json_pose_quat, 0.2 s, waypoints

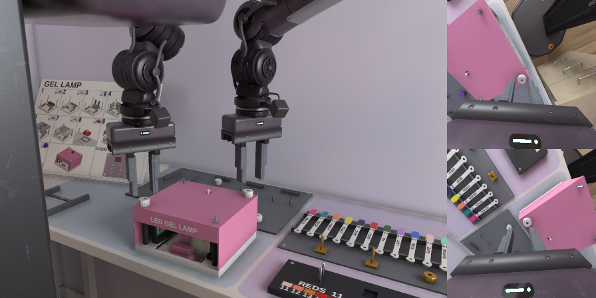R 384 30 127, 0 0 -100, -94 33 0, 33. L 210 145 123, 1 1 -100, -92 40 0, 27. Base. Camera -205 -376 375, 75 61 -27, 63 -78 1
{"right": {"position": [0.384, 0.030, 0.127], "rotation": [0.001, -0.579, 0.815, 0.000], "gripper": 0.033}, "left": {"position": [0.210, 0.145, 0.123], "rotation": [0.006, -0.548, 0.836, 0.003], "gripper": 0.027}, "base": [0.000, 0.000, 0.000]}

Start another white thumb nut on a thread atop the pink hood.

{"right": {"position": [0.396, 0.033, 0.126], "rotation": [0.000, -0.748, 0.664, 0.000]}, "left": {"position": [0.234, 0.152, 0.139], "rotation": [0.005, -0.673, 0.740, 0.004], "gripper": 0.033}}
